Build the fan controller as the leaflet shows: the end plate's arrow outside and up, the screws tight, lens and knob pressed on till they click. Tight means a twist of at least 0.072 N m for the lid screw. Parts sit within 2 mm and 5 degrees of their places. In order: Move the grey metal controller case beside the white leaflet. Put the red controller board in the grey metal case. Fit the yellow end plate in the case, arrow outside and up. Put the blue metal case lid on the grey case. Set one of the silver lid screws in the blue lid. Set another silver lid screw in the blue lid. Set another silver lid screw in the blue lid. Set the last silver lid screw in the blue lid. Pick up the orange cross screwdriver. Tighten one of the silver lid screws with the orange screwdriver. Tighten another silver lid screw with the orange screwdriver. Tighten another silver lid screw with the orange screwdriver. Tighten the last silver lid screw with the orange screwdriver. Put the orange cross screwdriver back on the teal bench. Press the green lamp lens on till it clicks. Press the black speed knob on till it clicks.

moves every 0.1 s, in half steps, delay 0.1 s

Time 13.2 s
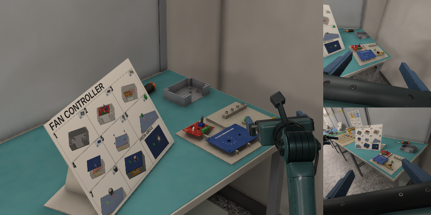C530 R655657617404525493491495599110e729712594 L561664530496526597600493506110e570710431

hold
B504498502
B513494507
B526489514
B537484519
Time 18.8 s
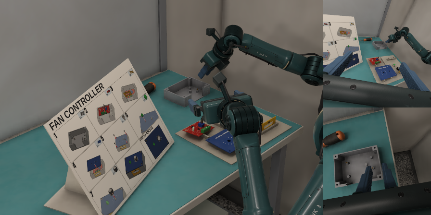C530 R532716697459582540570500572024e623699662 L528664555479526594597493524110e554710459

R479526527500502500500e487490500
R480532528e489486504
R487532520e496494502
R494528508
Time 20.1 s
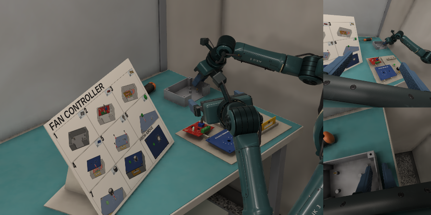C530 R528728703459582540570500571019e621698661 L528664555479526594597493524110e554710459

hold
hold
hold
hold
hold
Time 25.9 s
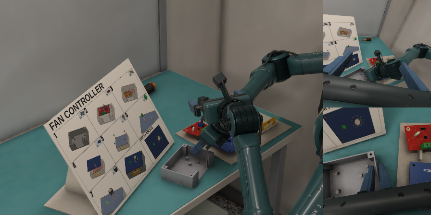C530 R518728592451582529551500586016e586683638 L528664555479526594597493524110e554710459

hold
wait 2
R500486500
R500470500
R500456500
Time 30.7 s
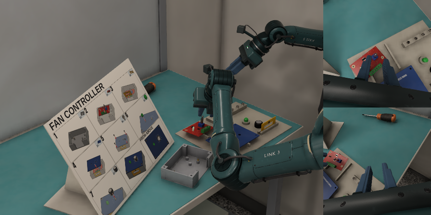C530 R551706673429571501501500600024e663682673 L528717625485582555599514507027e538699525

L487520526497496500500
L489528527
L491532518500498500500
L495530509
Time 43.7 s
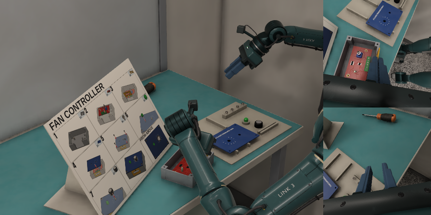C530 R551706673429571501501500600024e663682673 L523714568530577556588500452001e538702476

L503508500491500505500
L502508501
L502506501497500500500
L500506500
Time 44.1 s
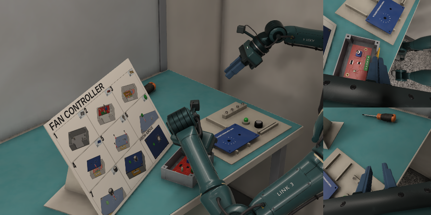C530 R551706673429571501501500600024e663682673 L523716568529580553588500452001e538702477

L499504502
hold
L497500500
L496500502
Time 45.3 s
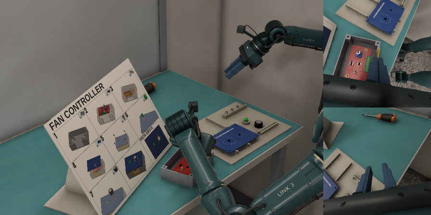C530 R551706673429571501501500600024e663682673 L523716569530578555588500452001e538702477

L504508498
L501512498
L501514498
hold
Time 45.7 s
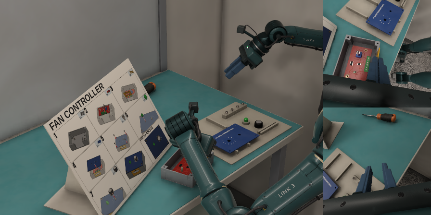C530 R551706673429571501501500600024e663682673 L523716569530577556588501452001e538703476

hold
hold
L500506497
L500498497
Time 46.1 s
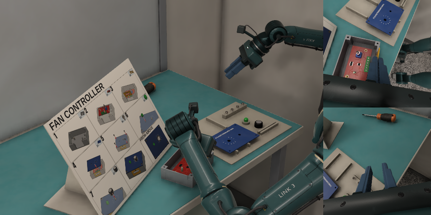C530 R551706673429571501501500600024e663682673 L523717569530577557588501452001e539703476

L498490499
L500486500
L501490498
hold
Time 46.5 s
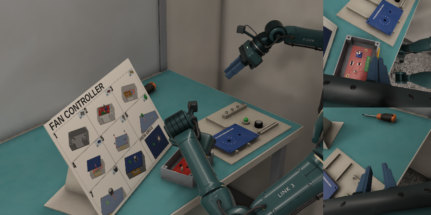C530 R551706673429571501501500600024e663683673 L523715568530577556588500452001e538702476

L500500500
hold
hold
L503504500496498502500
L503506500491498505500
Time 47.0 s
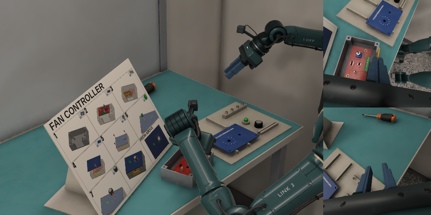C530 R551706673429571501501500600024e663682673 L523715568530577556588500452001e538702476

L501508498
L500506500
L497506500
L497508500
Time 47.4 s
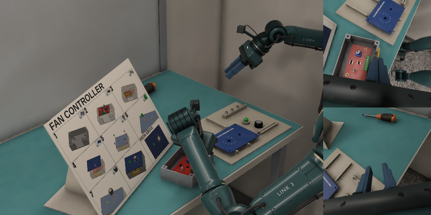C530 R551706673429571501501500600024e663682673 L523716568528580553588500453001e537702477

L496508502
L495508503
L495508503
L496508505
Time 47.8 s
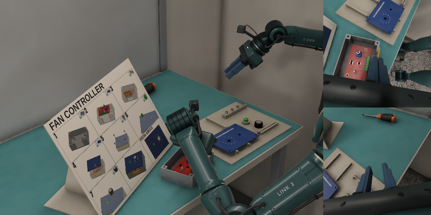C530 R551706673429571501501500600024e663682673 L523716568529579553588500453001e537702477

L499502504
L502500504502500501500
L500502503503500500500
L499502502505500497500
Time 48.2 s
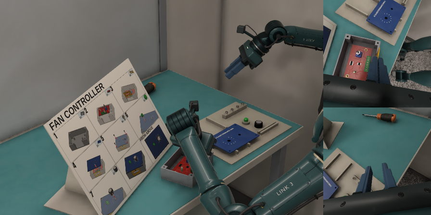C530 R551706673429571501501500600024e663682673 L523717569529579553588500452001e537702478

L500502500505498497500
L503504500504498498500
L504504498503500500500
L505506497
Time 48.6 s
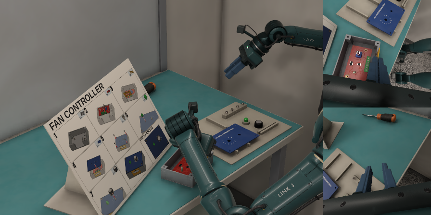C530 R551706673429571501501500600024e663682673 L523717569530577556588500453001e538703477

L502508497501500498500
L498508499
hold
hold
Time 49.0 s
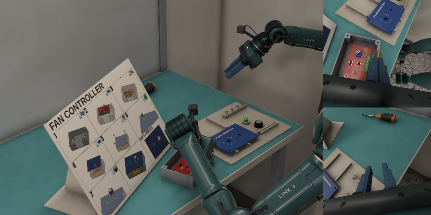C530 R551706673429571501501500600024e663682673 L523718569530577557588500453001e539703476

hold
L500510500
L500518500
L500524500
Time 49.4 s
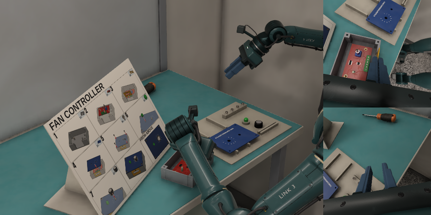C530 R551706673429571501501500600024e663682673 L523720569530577556588500453001e539703476

L500524500e510514500
L500522500
L500520500
L500514500
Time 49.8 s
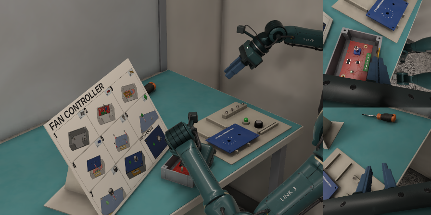C530 R551706673429571501501500600024e663683673 L523724569530577557588500453001e541706475

hold
hold
L500506500497500500514
L500506500497500500512
hold
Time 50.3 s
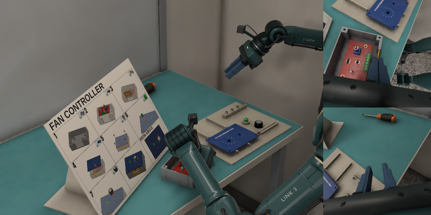C530 R551706673429571501501500600024e663683673 L523725569530576557588500453002e541706475

hold
hold
hold
L500478500
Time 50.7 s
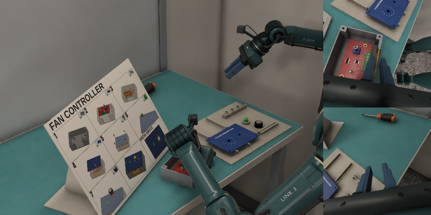C530 R551706673429571501501500600024e663683673 L523726569530577556588500453013e541706475

L500456503500500500540
L507446513498504503540
L519448531493508505540
L537462560487514510540
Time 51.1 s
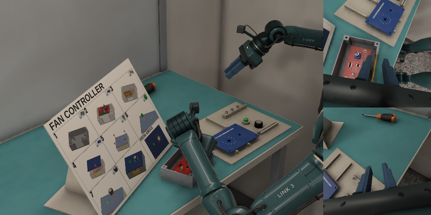C530 R550706673429571501501500600024e663683673 L524716571530578555587500451030e539704477

L551480584482522513540
L558492595480526515540
L559500599479526517540
L559508599481524518540e503472631
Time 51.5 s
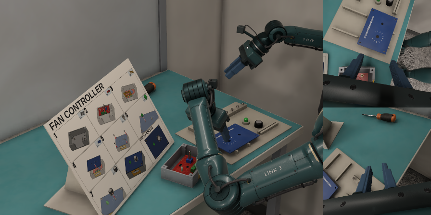C530 R550706673429571501502500600024e663683673 L535712590530588538578501437066e532698499

L554516589482522516540
L539528560490514510500
L522534530496506505500
L508522509
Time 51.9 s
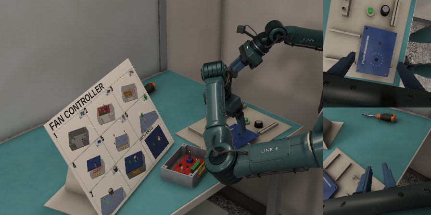C530 R551706673429571501502500600024e662683673 L546717606525594523568500427102e534693523

hold
hold
L503514505
L510526510500498500500
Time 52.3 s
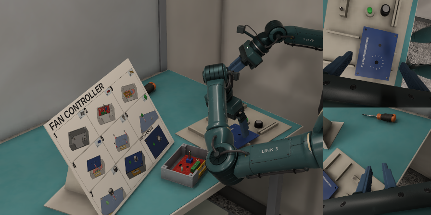C530 R551706673429571501501500600024e663683673 L546719607525594524568500427110e535693524

L511534512
L511538512500498500500
L507534508
L503522502
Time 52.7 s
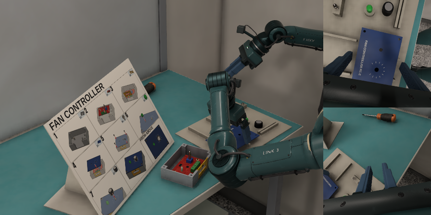C530 R551706673429571501501500600024e663683673 L548727609524594523569500428110e537696525

L500512500
hold
hold
hold
L500498500500500500485
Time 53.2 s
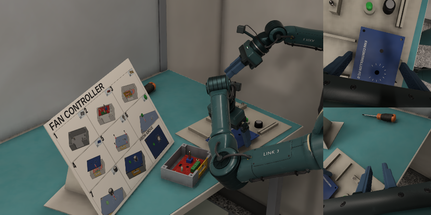C530 R551706673429571501501500600024e663683673 L549729609524594524569500428110e537698524

hold
L500500500
hold
hold
L500500500500500500494
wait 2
L500480500
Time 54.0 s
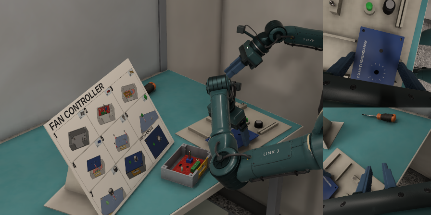C530 R551706673429571501501500600024e663683673 L548729609524594524569500428100e537698524

L500456500500498500500
L498438499500496500500
L497436498500490500500e492480507
L489454491500470500500e495496493
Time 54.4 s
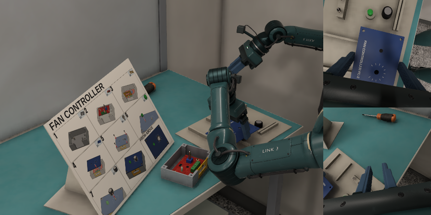C530 R551706673429571501501500600024e663683673 L548721609524594524570500429100e536694525

L481478485500450500500
L479490481500440500500
L479494481500438500500
L479494481500438500500
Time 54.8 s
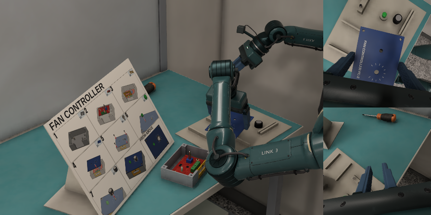C530 R550706673429571501501500600024e663683673 L545714606515594531590500456100e534694522

L478494480500438500500
L478496480498438499500
L478496480498438499500e494496485
L479496478500438500500e490488484
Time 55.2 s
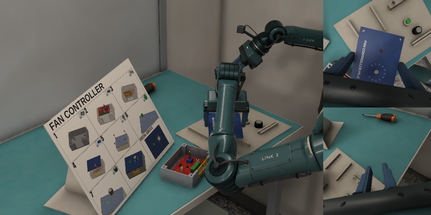C530 R551706673429571501501500600024e663683673 L540713602499594534600500503100e534696517

L477496477499438502500e484478485
L479498475499440502500e482470488
L479496475500440500500e479460488
L479498475498438499500e476450488
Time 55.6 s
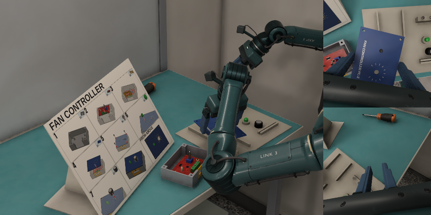C530 R551706673429571501501500600024e663682673 L535712597483594530588501548100e531692514

L480498477498438499500e478444493
L480498474500438500500e481442495
L481500472500438500500e484442500
L481500472500438500500e489452504
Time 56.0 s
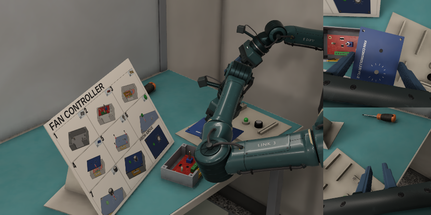C530 R551706673429571501501500600024e663682673 L531712591472594519555500583100e526680512

L482500475499438502500e492456507
L483502473499438502500e492444507
L483502473500438500500e493440505
L483502473500438500500e496446505
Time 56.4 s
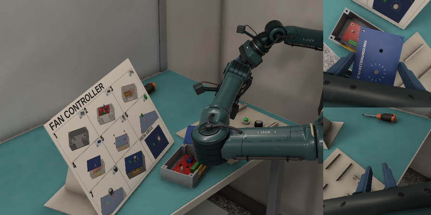C530 R550706673429571501501500600024e663682673 L527712585465594503510500599100e524669513

L486502473500438500500e499458507
L486502473500438500500e499468507
L486502473500438500500e502464504
L486504473500438500500e502480507
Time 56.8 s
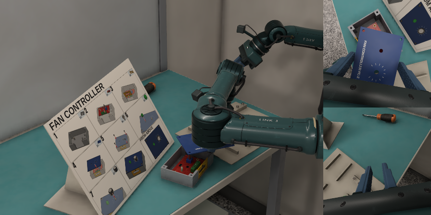C530 R550705673429571501501500600024e663682673 L523713579468594488463500593100e523659514

L487504474500438500500e502486507
L489504476498440499500e502482501
L489506478500442500500
L492518484499460502500
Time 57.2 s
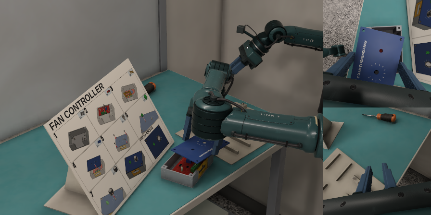C530 R550705673429571501501500600024e662683673 L520714574478594474424500565100e524654514

L495524491500478500500
L500518497
L500506500500498500500
L500500500
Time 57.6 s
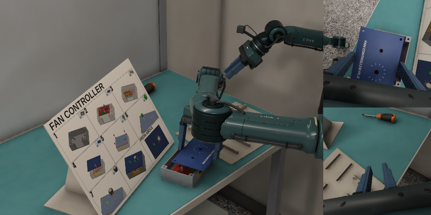C530 R550706673429571501501500600024e662683673 L519718571484594470412500548100e524657514

hold
L497500500
L483500502
L471502505500498500500
